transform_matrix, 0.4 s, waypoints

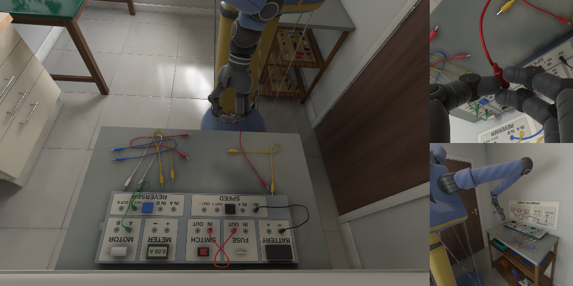R 556 -316 231, 33 -18 -93, 78 61 16, 0, tips 0 -12 159, 15 11 160, -15 3 157. Base. Camera 961 -482 793, -49 17 -86, 21 97 8
matrix: -0.537 0.776 0.331 0.556 0.771 0.611 -0.181 -0.316 -0.342 0.158 -0.926 0.231; gripper: 0.000; thumb: 0.000 -0.012 0.159; index: 0.015 0.011 0.160; middle: -0.015 0.003 0.157
base: 0.000 0.000 0.000

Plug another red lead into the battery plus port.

matrix: -0.537 0.776 0.330 0.540 0.769 0.612 -0.185 -0.401 -0.346 0.155 -0.926 0.214; thumb: 0.000 -0.007 0.156; index: 0.015 0.001 0.155
